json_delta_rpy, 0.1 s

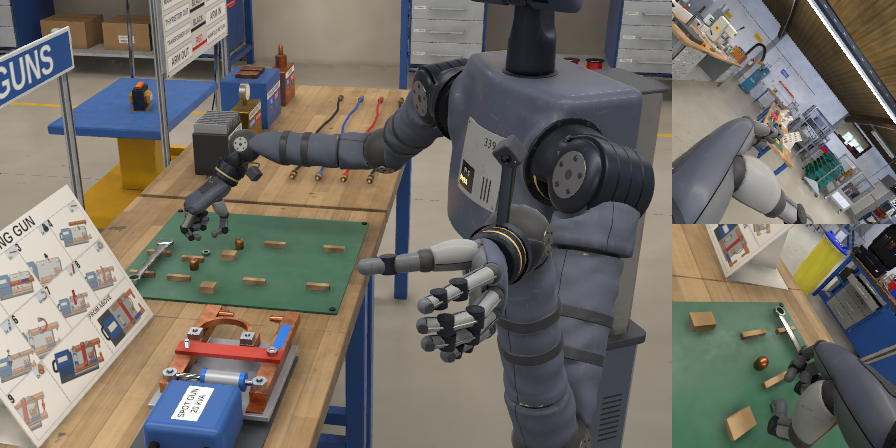R 432 -637 45, 1 1 -100, 99 12 1, 12, tips 17 28 107, 18 66 107, 6 44 74, -10 40 66, -22 39 60. L 462 488 501, 100 7 4, 8 -99 -11, 96, tips 15 12 123, 21 -106 124, 4 -106 125, -13 -107 122, -28 -104 102. Base. Camera 737 1124 872, -30 -86 -41, -95 33 -1

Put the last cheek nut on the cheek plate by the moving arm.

{"right": {"position": {"x": -0.6, "y": -5.5, "z": -1.2}, "grip": 0.13}}
